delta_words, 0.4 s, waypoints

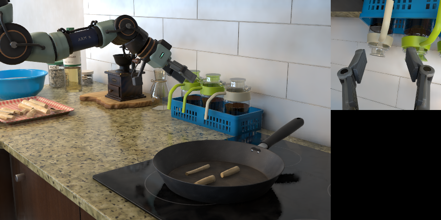R 59 227 1282, 76 61 21, -39 19 90, 60. Base. Camera 390, 0 24 97, 100 1 0

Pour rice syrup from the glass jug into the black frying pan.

R right 22 down 2 near 6 tipaway 10 cw 12 tipleft 3
